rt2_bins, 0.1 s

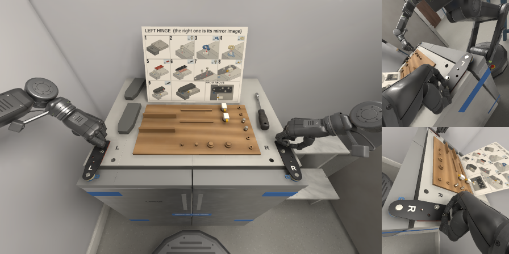R 437 -339 6, 6 3 -100, 44 90 5, 2, tips 17 34 106, 19 56 108, 6 44 63, -10 43 56, -22 42 51. L 437 327 6, 1 -9 -100, 40 91 -8, 1, tips 18 -34 106, 18 -56 108, 7 -44 63, -10 -43 57, -22 -42 51. Base. Head 0 43. Camera 128 0 467, 65 0 -76, 0 -100 0

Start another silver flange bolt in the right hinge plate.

0 128 127 128 128 128 102 255 128 128 128 128 128 128 128 128 128 128 128 128 128 128 128 128 127 128 127 128 100 255 128 128 128 128 128 128 128 128 128 128 128 128 128 128 128 128 128 128 128 128
